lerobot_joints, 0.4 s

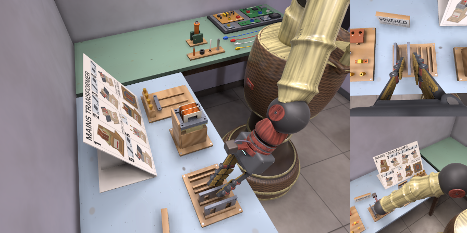R joints -51 12 65 65 -52 26 -90, 519 456 84, 48 5 -88, 11 -99 0, 23. Torso joints 251. Base. Camera 669 705 680, -11 -67 -73, -97 22 -6
{"j1.pos": -51.1, "j2.pos": 11.9, "j3.pos": 65.5, "j4.pos": 64.5, "j5.pos": -52.1, "j6.pos": 25.5, "j7.pos": -89.5, "grip.pos": 18, "t1.pos": 251.5, "forward.pos": 0.0, "left.pos": 0.0, "turn_left.pos": 0.0}

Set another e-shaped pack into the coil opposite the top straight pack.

{"j1.pos": -51.1, "j2.pos": 11.9, "j3.pos": 65.5, "j4.pos": 64.6, "j5.pos": -52.1, "j6.pos": 25.5, "j7.pos": -89.5, "grip.pos": 0, "t1.pos": 251.5, "forward.pos": 0.1, "left.pos": 0.0, "turn_left.pos": 0.0}
